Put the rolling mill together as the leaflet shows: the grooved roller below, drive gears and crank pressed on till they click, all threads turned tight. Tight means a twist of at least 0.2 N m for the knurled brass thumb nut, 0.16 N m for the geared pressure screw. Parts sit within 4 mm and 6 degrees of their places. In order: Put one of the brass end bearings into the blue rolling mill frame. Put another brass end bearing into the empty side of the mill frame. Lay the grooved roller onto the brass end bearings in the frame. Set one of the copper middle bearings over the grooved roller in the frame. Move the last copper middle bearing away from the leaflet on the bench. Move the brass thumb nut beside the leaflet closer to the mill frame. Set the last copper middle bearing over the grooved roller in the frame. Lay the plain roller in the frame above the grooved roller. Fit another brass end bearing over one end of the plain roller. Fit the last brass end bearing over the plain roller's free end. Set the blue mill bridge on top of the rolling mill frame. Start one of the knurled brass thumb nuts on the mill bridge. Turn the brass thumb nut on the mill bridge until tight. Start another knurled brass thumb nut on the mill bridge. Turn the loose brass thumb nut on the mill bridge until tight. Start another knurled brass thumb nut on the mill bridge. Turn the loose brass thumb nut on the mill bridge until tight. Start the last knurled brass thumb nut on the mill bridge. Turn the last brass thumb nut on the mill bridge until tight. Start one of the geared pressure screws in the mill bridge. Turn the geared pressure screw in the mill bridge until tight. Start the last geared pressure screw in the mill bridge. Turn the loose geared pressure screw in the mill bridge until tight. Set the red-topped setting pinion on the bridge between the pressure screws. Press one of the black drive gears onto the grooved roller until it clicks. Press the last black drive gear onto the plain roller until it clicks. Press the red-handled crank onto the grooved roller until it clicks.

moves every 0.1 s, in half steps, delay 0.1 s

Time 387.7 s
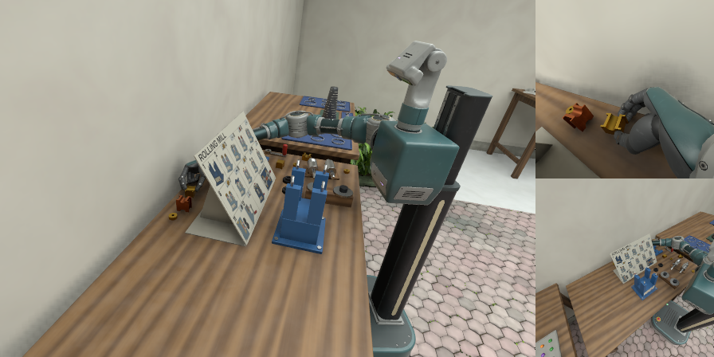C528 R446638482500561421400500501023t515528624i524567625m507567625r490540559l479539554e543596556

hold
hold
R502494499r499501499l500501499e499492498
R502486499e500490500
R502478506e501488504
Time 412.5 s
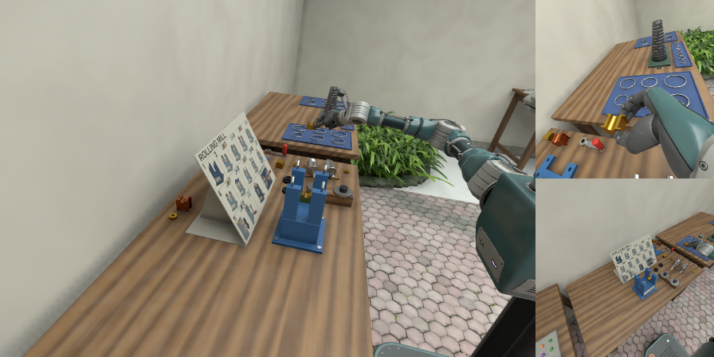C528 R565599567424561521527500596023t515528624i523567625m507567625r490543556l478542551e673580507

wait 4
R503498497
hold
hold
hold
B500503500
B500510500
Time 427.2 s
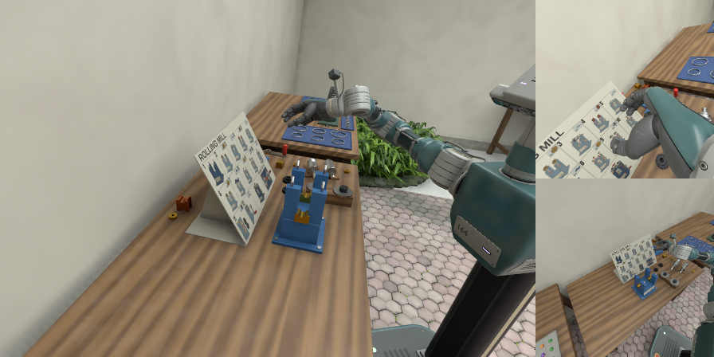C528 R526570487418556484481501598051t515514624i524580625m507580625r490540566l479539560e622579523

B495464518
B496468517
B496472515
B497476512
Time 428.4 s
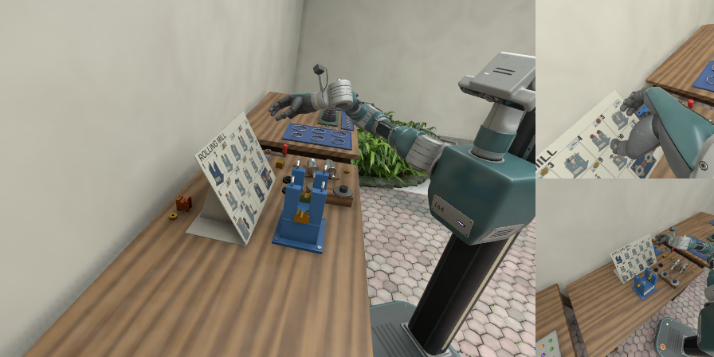C528 R517570500420555477473501596051t515514624i524580625m507580625r490540566l479539560e609579544

R515510511508492493500
R530522522516482488500
R549538537525472480500
R561548545534466475500
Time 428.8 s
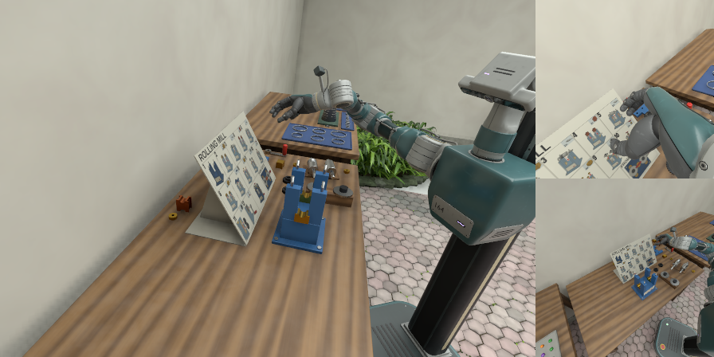C528 R519572502424560475467497594051t515514624i524580625m507580625r490540566l479539560e614580546

R567558553540460470500
R571564554543456467500
R573568556545454466500e612524498
R574570555546452465500
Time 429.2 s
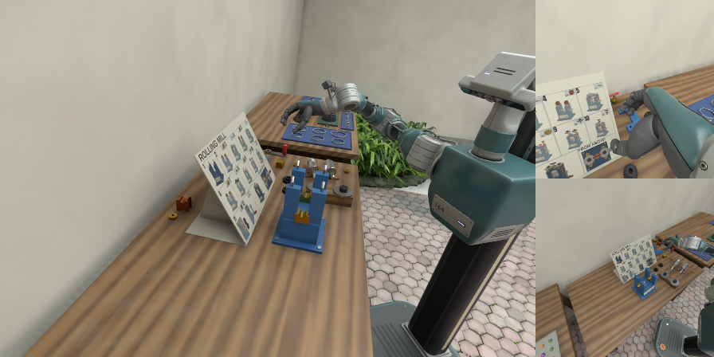C528 R533585513445580476441484579051t515514624i524580625m507580625r490540566l479539560e636584549

R571572554546452465500
R570572553546454465500
R569576551546454465500e578496483
R569578549546454465500e565494480
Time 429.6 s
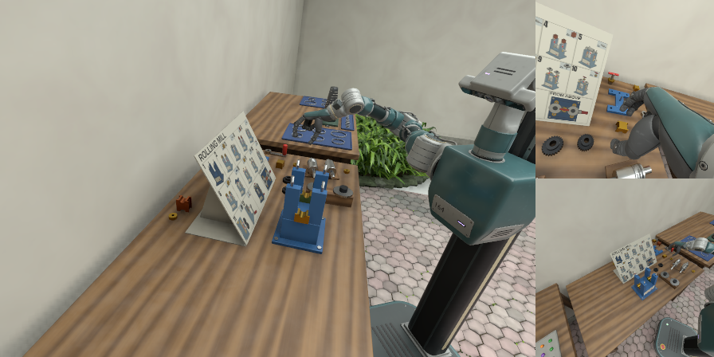C528 R549600524473596490415481549051t515514624i524580625m507580625r490540566l479539560e656586547

R562578544543456467500e561490481
R554572538537460470500e546482483
R539562527531468475500e528486489
R524548516524476482500e514492495
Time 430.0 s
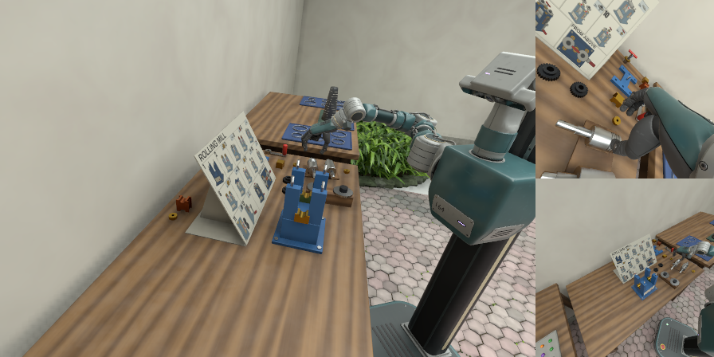C528 R562616535495599514402492516051t515514624i524580625m507580625r490540566l479539560e668584543

R512530505513486491500e503494497
R503510500505496496500e503500500
R500498497e498496501
Re500496500
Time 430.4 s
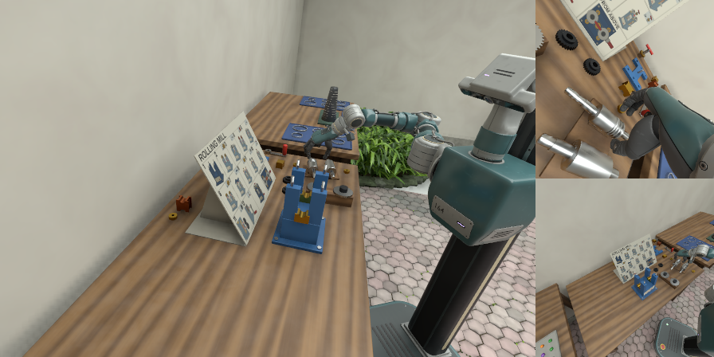C528 R566623538501597525400500504051t515514624i524580625m507580625r490540566l479539560e670583542

hold
hold
R495514497
R492526497
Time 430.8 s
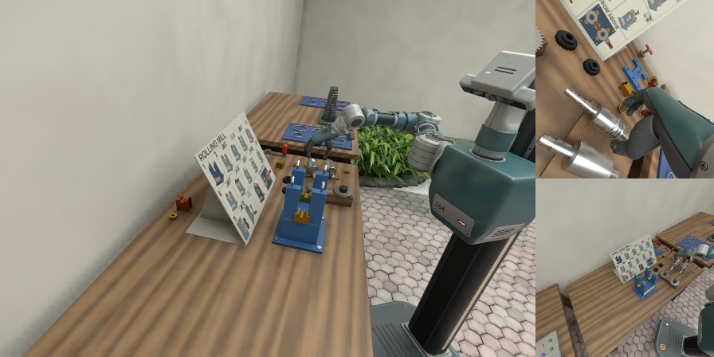C528 R566623537501597525400500505051t515514624i524580625m507580625r490540566l479539560e670582542

R489536496
R489538496
R492536497e490508504
R495530497e494508502
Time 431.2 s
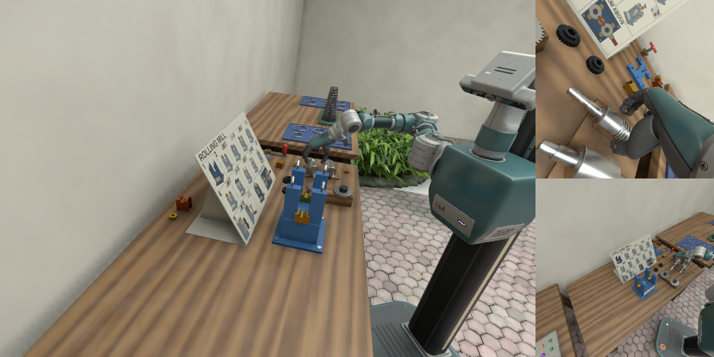C528 R564630537501597525400500505051t515514624i524580625m507580625r490540566l479539560e668583543

R497524497
R500520497
R500512497
hold
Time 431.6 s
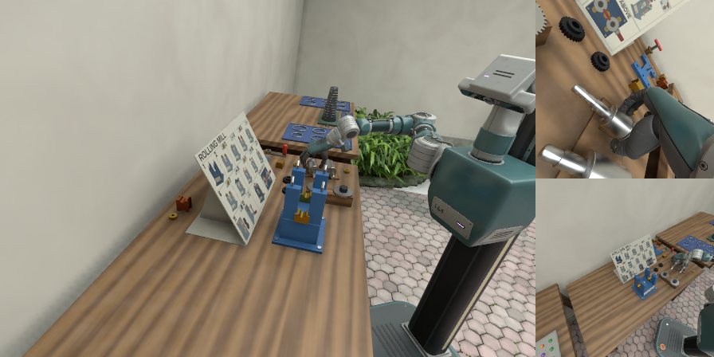C528 R563635537501597525400500505051t515514624i524580625m507580625r490540566l479539560e667583543

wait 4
R499500498
hold
hold
R500500497
hold
Rt500503500i500497500m500497500
Rt500508500i500492500m500492500
Rt500512500i500488500m500488500
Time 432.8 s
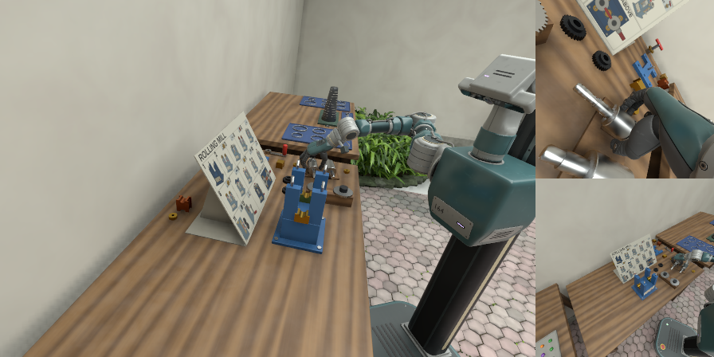C528 R563635537501597525400500505051t515514624i524580625m507580625r490540566l479539560e667583543

Rt500504500i500495500m500495500
Rt500511498i499496499m500496498r500500499l500500499
Rt502527492i498489497m499489495r500500497l500500498
Rt504540485i497482495m499482493l501500497
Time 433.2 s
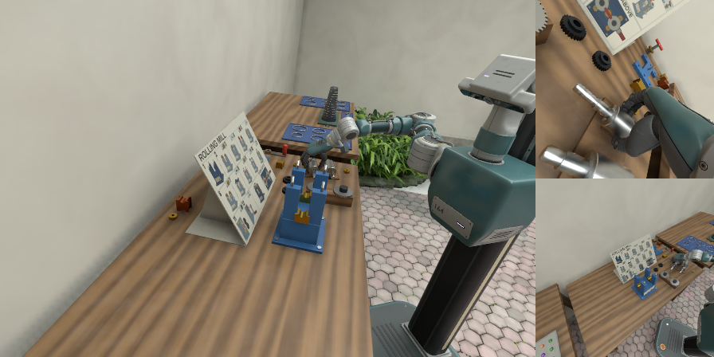C528 R563635537501597525400500505038t515520624i524573625m507574625r490540566l479539559e667583543

Rt504539485i498481495m499481493r500500497
Rt504540484i498479494m499479492r500500497l501501497
R499490498r500500497
R499482498r500500497l500500498
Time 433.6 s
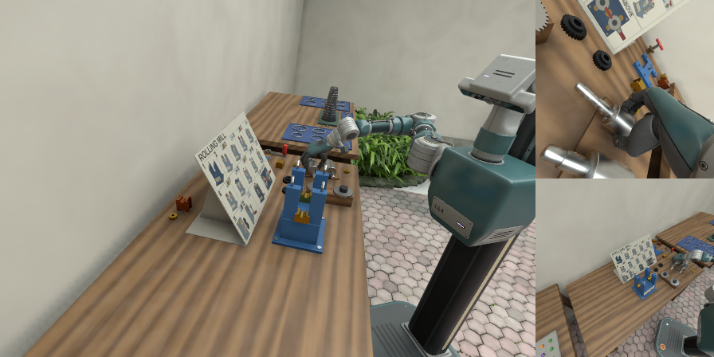C528 R563635537501597525400500505035t515522624i524573625m506574625r490540562l480539556e667583543

R497470497r500500497l500500498
R499460496
R500450494m499479493r500501497l500501498
R500454497
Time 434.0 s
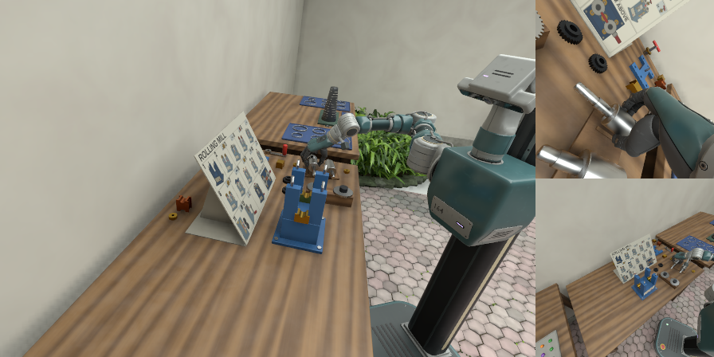C528 R563631537501597525400500505036t516522624i524573625m506573625r491540559l479540553e667583543

R500470497
Rt503540484r499501499l500501499
hold
hold
R500476484502486499500t502540484m500479492r500502499l500501499e498506501
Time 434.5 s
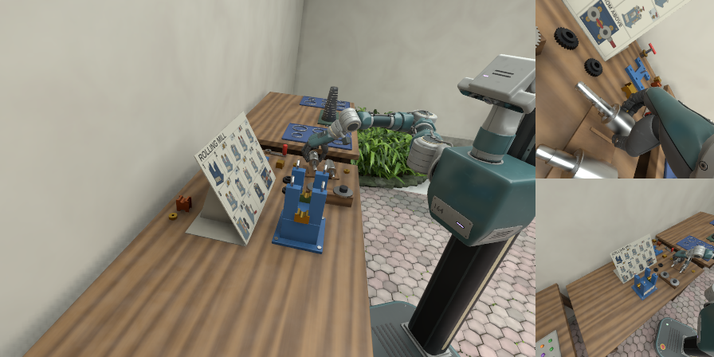C528 R563627537501597525400500505036t516522624i524573625m506573625r490541557l478541552e667582543

R496460471502470499500
R492444457500456500500
R492440448499450498500
R491434444500446497500e472504511
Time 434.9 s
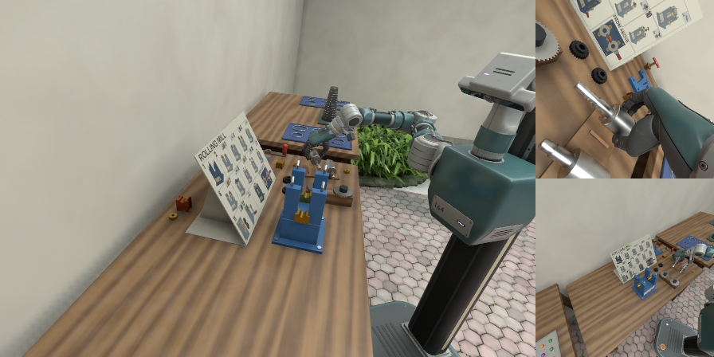C528 R562621532497597525401501487036t516522624i524572625m507573625r490543556l478542551e666582543

R491436441500446497500e462508514
R488436441500444497500
R490438440499444496500
R490440440499446496500
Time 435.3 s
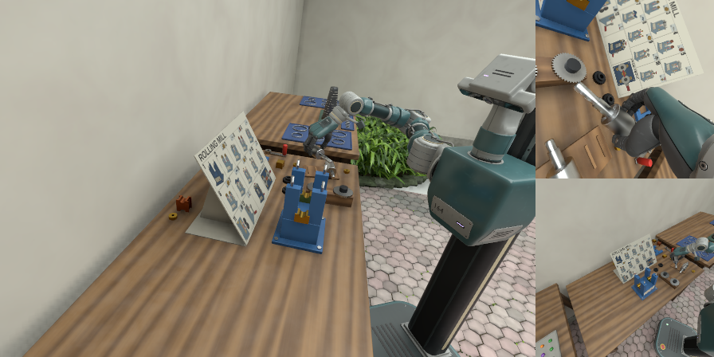C528 R559608520489597522416503446036t516522624i524572625m507573625r490543556l478542551e657582546

R490442437499446496500
R489444435499446498500
R489446435499444498500
R490448434499444496500
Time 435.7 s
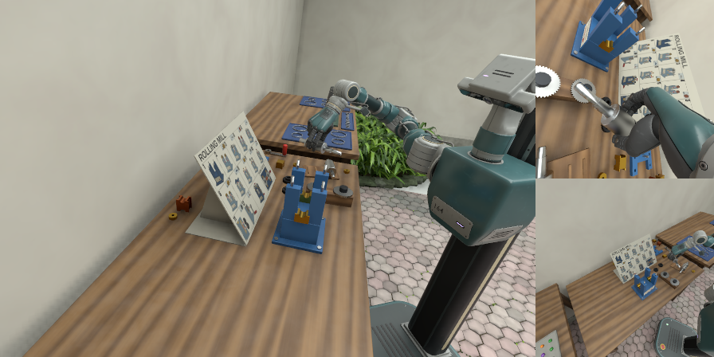C528 R557599509485597517439504421036t516522624i524572625m507573625r490543556l478542551e646582548

R489450433499446496500
R489452430500446497500
R489454430500446497500
R491456428500446497500
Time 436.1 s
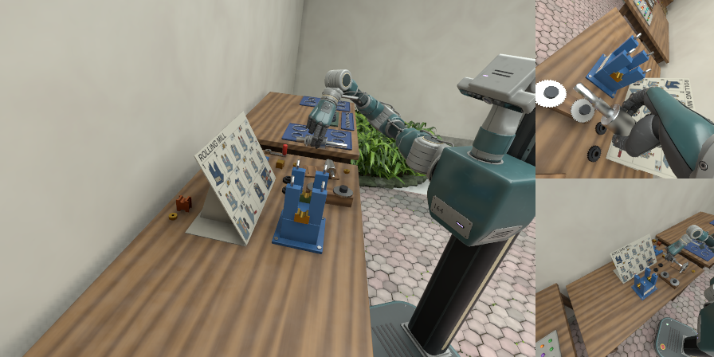C528 R555590495481598510474505404036t516522624i524572625m507573625r490543556l478542551e627581548

R489458427499446496500
R489462427499446496500
R488464425500444497500
R490468424500444497500
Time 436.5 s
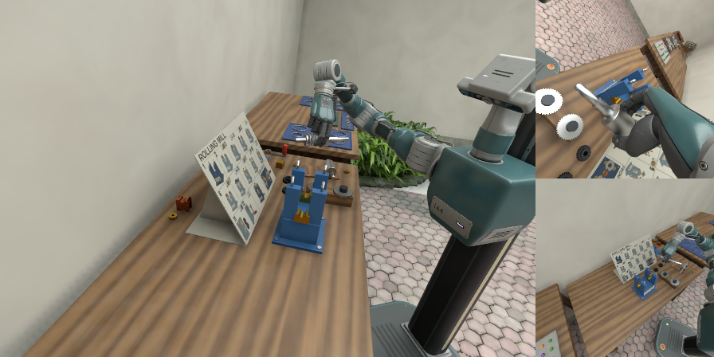C528 R551582479482598502518505402036t516522624i524572625m507573625r490543556l478542551e600579541

R488472423500446497500e409486447
R488476423500446497500e416482443
R488480423500446497500e418486436
R488488420499446496500e421492431
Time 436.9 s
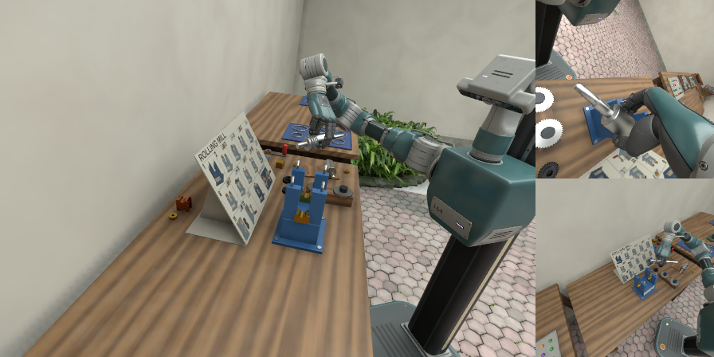C528 R549578465484599496550504414036t515522624i524572625m507573625r490543556l478542551e586576532

R487496421500446497500e427490426
R488502423500444497500
R490510424499444498500
R489524427499446498500
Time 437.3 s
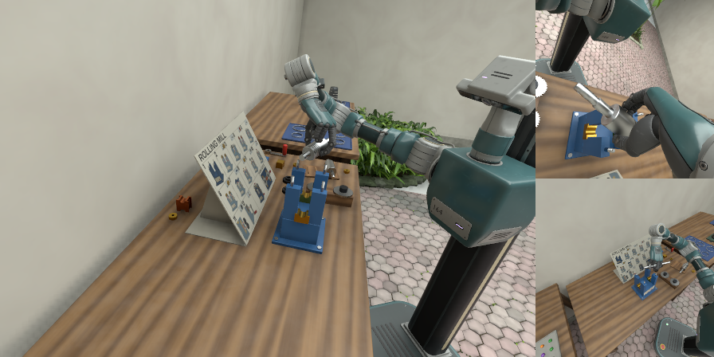C528 R545578450489599490579503439036t515522624i524572625m507573625r490543556l478542551e570574517

R490536437500448497500e460502436
R494540457500454497500e477490459
R497536476500464500500e491484481
R501520492500480500500e496488490
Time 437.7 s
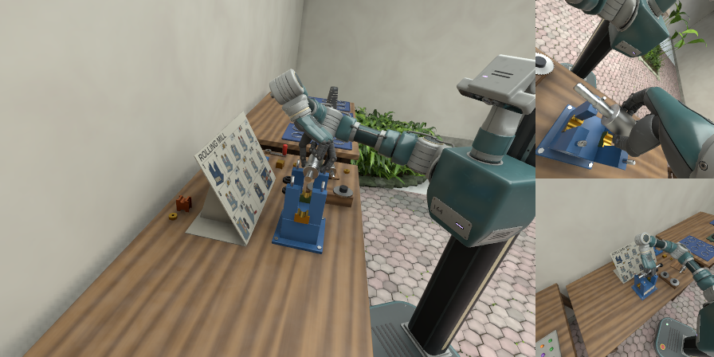C528 R543585437496599487596500472035t515522624i524572625m507573625r490543556l478542551e561574503

Re500494497
hold
hold
hold
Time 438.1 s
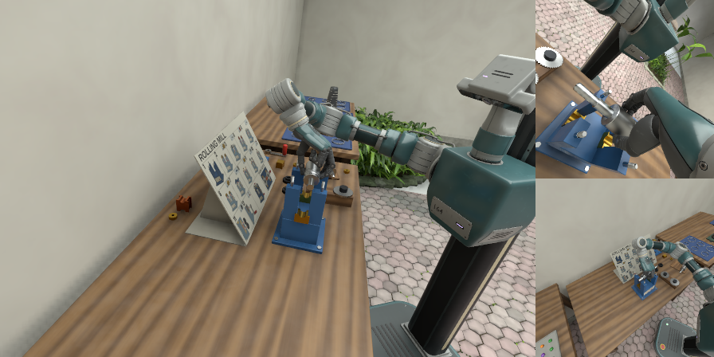C528 R543589436498599486598499481036t515522624i524572625m507573625r490543556l478542551e561573502

hold
R506492498
hold
hold
hold
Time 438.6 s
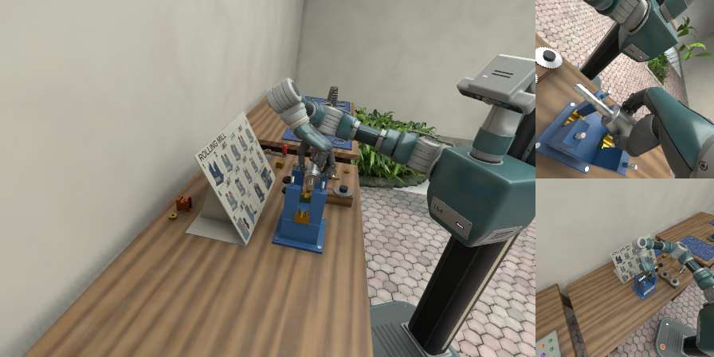C528 R543588435498599486598500481036t515522624i524572625m507573625r490543556l478542551e561573502

hold
R504494499501498502500e505476503
Re512460511
R503492500e517450514
Re518446508
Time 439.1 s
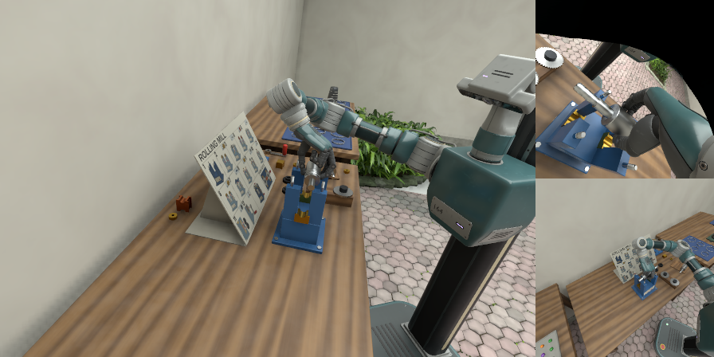C528 R543589435497599487598500481036t515522624i524572625m507573625r490543556l478542551e562569503

Re518448505
Re518450503
Re518450500
R503492500e520448499
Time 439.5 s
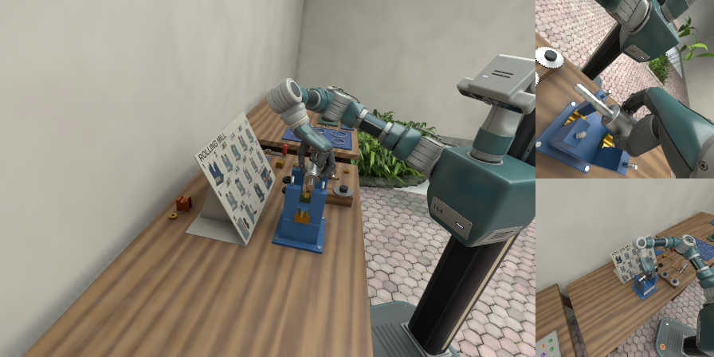C528 R543589435498599486598500481036t515522624i524572625m507573625r490543556l478542551e566558505

Re520448496
Re520448493
R503492500501500502500e521450490
Re522448486
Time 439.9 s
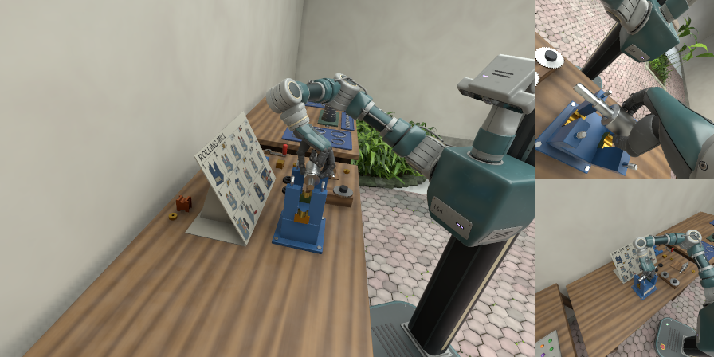C528 R543589435498599486598499481036t515522624i524572625m507573625r490543556l478542551e570548504

Re523448480
R503492500e521450479
Re514468485
hold
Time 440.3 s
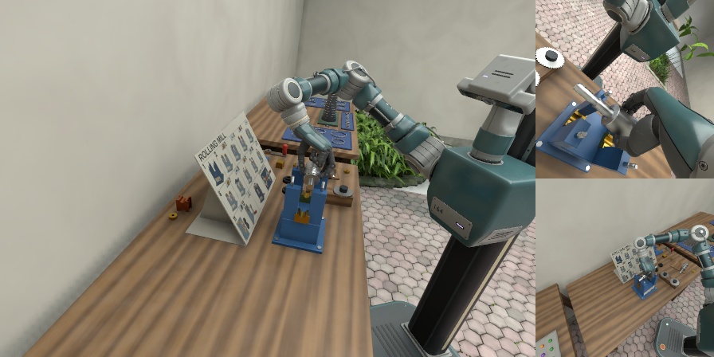C528 R543588435498599486598500481035t515522624i524572625m507573625r490543556l478542551e575536500

hold
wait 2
R500492500500502500500
R497492503500504500500
R497492505e492516507
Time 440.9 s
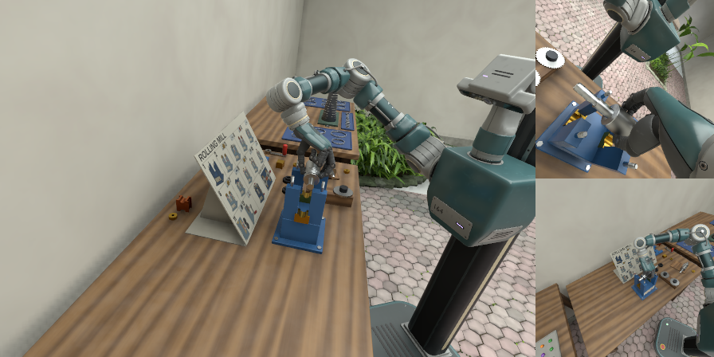C528 R543588435498599486598500481036t515522624i524572625m507573625r490543556l478542551e575536500

R497494505500502500500e489524509
R500510503e486530512
R503528500e484534512
R504540499t504540484e482540513
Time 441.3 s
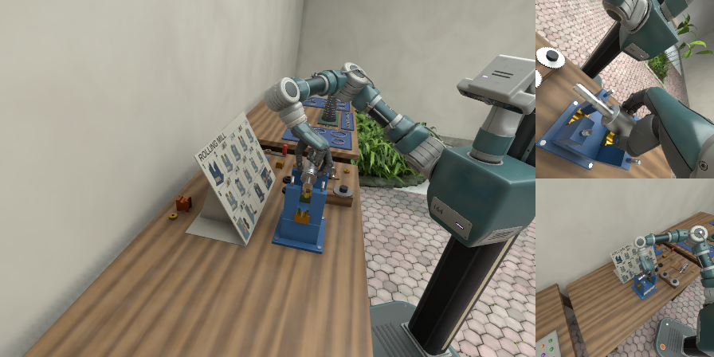C528 R542589437498599486598499479035t515522624i524572625m507573625r490543556l478542551e573540502

R504540499e482542513
R504538499e482546513
R504538499e485542510
R504538499e490530506
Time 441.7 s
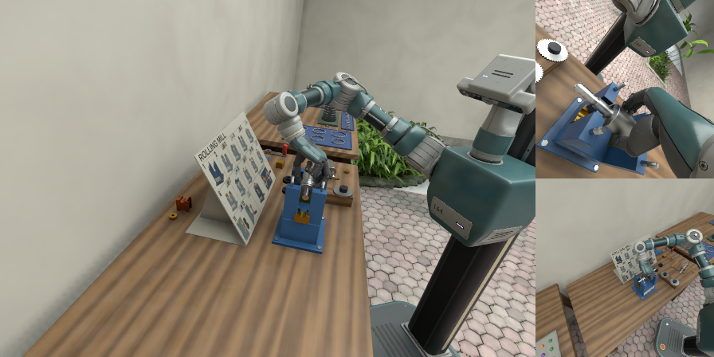C528 R542599437498599486598499479036t515522624i524572625m507573625r490543556l478542551e570548505

R504536499e493520504
R504526499e493520504
R504516499
R502506496
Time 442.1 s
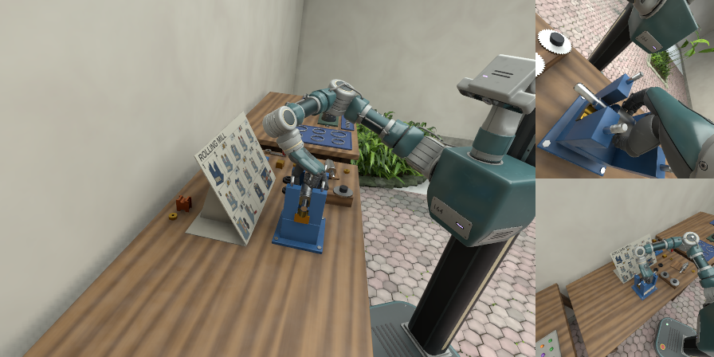C528 R542607437498599486598499479036t516522624i524572625m507573625r490543556l478542551e568554506

R502502493e493516498
R502502496499500498500e494518502
R503506497497500500500e498512504
hold
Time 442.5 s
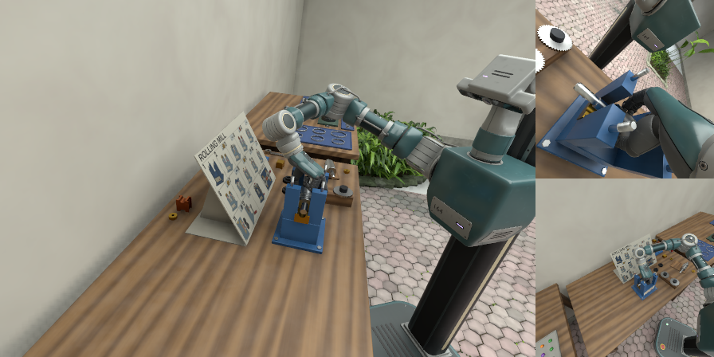C528 R542610436498599485598499479036t515522624i524572625m507573625r490543556l478542551e567557507

R504496499
hold
hold
R504502502497500503500
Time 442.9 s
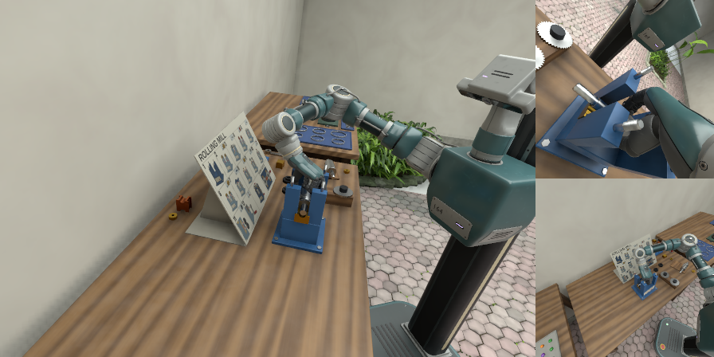C528 R542611436498599484598499479036t516522624i524572625m507573625r490543556l478542551e568557507

R504510502493500504500
R504512505491500502500
R503508503493500501500
R504502502
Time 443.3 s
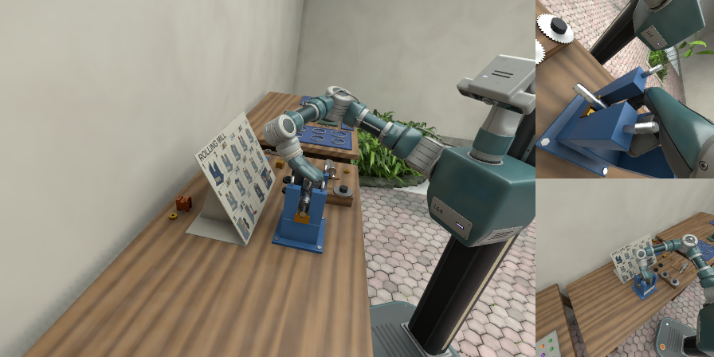C528 R542614437496598479598499479036t516522624i524572625m507573625r490543556l478542551e569560510

hold
hold
R504500499t501522495i499490498m499489497
Rt500501500i500500501m500499500
R504498499t500499500i500501500m500501500
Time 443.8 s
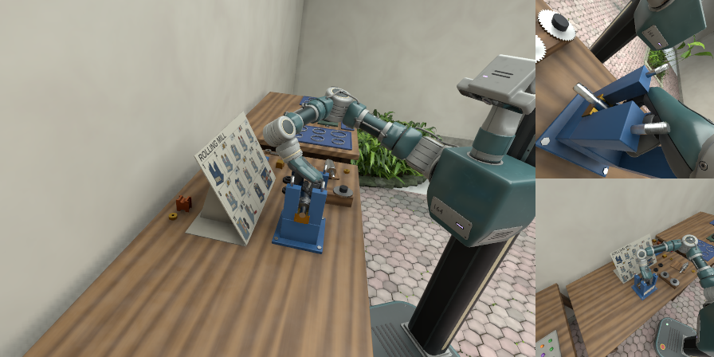C528 R542614437496598478598499479036t516521624i524572625m506573625r490543556l478542551e569560510

Rt500499500i500502500m500502500
R503496500t500500499i500502499m500502500
R503494500t500499500i500503500m500503500
R503490500t500494499i500505500m500505500r500498504l500499503
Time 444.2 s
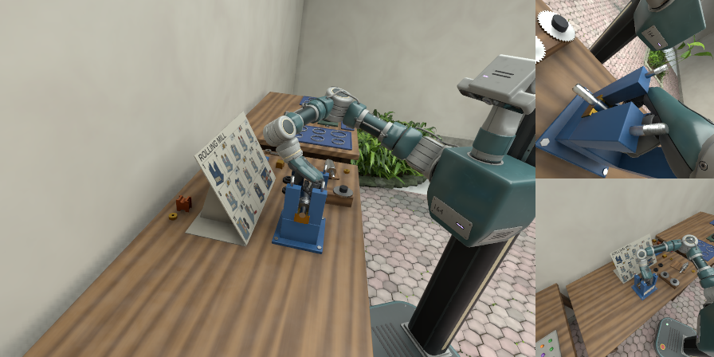C528 R542614437496598479598499479042t516518624i524574625m507575625r490543556l478542551e569560510

R502490499t499495500i500503500m500503500r500499504
R502492499r500498507l501498506
Rt499500500l500499503
Rt500502500r500500503l500500503
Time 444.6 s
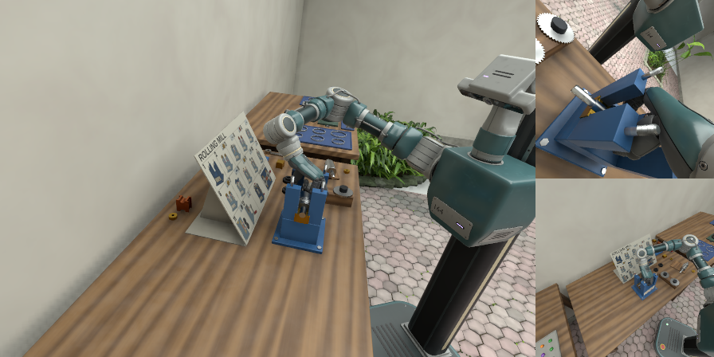C528 R542612437496598478598499479050t515513624i524578625m507579625r490541561l478540555e569560510

Rr500500502l500500502
Rr500500502
R503492500e501490502
R503478500r500500502l500500501e501476502
R503460497r500499501e501462502
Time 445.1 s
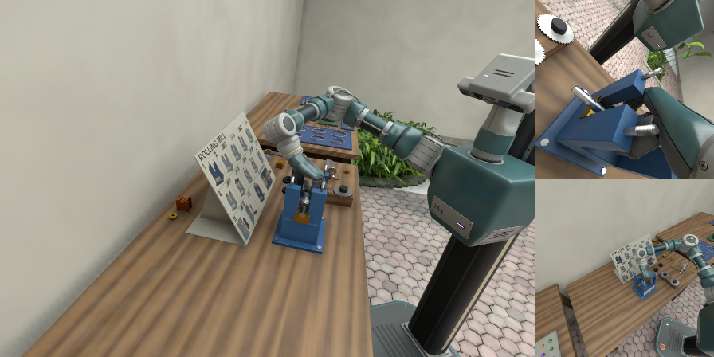C528 R542611437496598478598499479048t515515624i524578625m507579625r490541565l478540558e569559510

R503448497e501456502
R502442499l501499501e501452502
R502444499e501452502
R502448499e501454502
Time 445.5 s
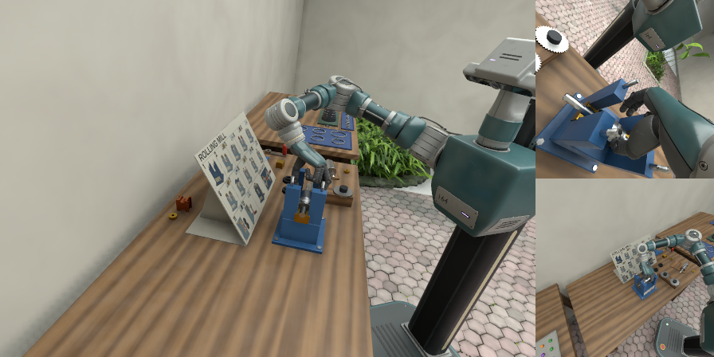C528 R542601437496598478598499479048t515515624i524578625m507579625r490540566l479539559e569550510

R503454497e501456502
R502456499e501458502
R502458499e501460502
R502462499e500462503
